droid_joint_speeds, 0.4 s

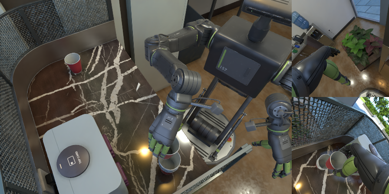R joints 105 10 -71 66 -111 90 -137, 594 -2 1182, -1 -1 -100, 98 19 -1, 63, tips 16 10 125, 21 87 126, 4 87 126, -12 83 122, -26 81 111. L joints 137 52 -118 128 91 -106 128, 380 277 1083, -1 -1 -100, -47 -88 2, 96, tips 15 13 123, 21 -106 124, 4 -106 125, -12 -107 121, -28 -104 102. Torso joints 404. Base. Camera 819 108 1822, -41 -36 -84, -66 75 -1

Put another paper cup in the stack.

[0.01, -0.13, -0.02, -0.12, -0.01, -0.04, -0.01, 0.51, -0.001, -0.001, 0.000, 0.000, 0.000, 0.000, 0.000, 0.000, 0.000, 0.000, -0.003, 0.000, 0.000, -0.002, 0.000, 0.00, -0.01, 0.00, 0.00, 0.00, 0.00, 0.00, 0.00, 0.000, 0.000, 0.000, 0.000, 0.000, 0.000, 0.000, 0.000, 0.000, 0.000, 0.000, 0.000, 0.000, 0.000, 0.000, 0.000, 0.000, 0.000, 0.000]
